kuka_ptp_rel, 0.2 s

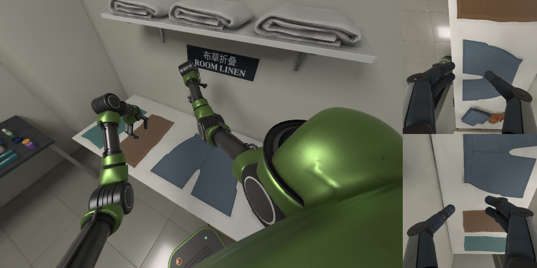R joints 15 56 58 -26 -82 -141, 757 -457 1223, 0 0 -100, -54 84 0, 55, tips 0 -36 145, 12 35 147, -12 36 146. L joints -21 47 75 27 -90 143, 684 -63 1224, 0 0 -100, 41 -91 0, 54, tips 0 36 145, 12 -35 147, -12 -35 147. Torso joints 787. Base. Head -35 50. Camera 96 -46 1788, 53 -37 -77, -57 -82 0

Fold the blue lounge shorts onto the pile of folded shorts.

R: PTP_REL {A1 -0.11, A2 0.55, A3 -1.39, A4 -0.15, A5 0.60, A6 0.39}
L: PTP_REL {A1 0.14, A2 0.39, A3 -1.05, A4 0.13, A5 0.43, A6 -0.32}
L: GRIP(54.5)
SET_base({forward -0.9, left 0.0, turn_left -0.01})
